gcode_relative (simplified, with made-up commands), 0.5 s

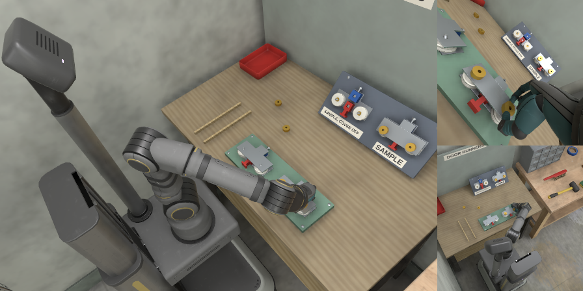R 315 -235 41, -2 0 -100, 100 9 -2, 9, tips 14 24 90, 15 55 91, 6 37 55. Base. Camera -17 -550 891, 25 58 -77, 80 -57 -17

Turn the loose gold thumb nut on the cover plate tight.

G91 G1 X-1.1 Y-0.1 Z0.6 A-0.1 B-0.3 C-53.1 S0.0
M100 (thumb) -0.4 -4.5 1.6
M100 (index) -1.1 3.2 2.1
M100 (middle) 0.0 1.0 -1.9
